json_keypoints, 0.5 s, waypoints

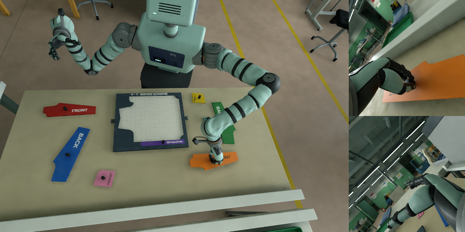R 373 -350 1166, 39 91 10, 92 -40 3, 81, tips 13 -10 103, 18 89 104, 3 89 105. L 563 343 871, 0 0 -100, -66 -75 0, 6, tips 13 -31 105, 20 -47 105, 5 -50 106. Base. Camera 833 121 1692, -48 -1 -88, -22 97 11
{"right": {"points": [325.8, -459.6, 1153.6, 326.9, -329.9, 1164.3, 419.1, -370.0, 1167.6], "thumb": [12.6, -10.2, 103.3], "index": [17.8, 89.0, 104.3], "middle": [3.4, 89.5, 105.3]}, "left": {"points": [563.1, 343.0, 991.1, 554.4, 333.4, 871.1, 571.4, 352.6, 871.0], "thumb": [13.1, -30.7, 104.6], "index": [20.2, -47.3, 105.1], "middle": [4.6, -50.4, 105.5]}, "base": [0.0, 0.0, 0.000]}

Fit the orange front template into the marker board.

{"right": {"points": [325.9, -459.9, 1153.4, 326.9, -330.2, 1164.1, 419.1, -370.2, 1167.4]}, "left": {"points": [563.2, 342.5, 1002.6, 556.3, 335.0, 882.6, 569.5, 350.0, 882.6], "thumb": [14.1, -44.7, 99.6], "index": [18.2, -40.3, 103.1], "middle": [4.6, -42.5, 101.5]}}
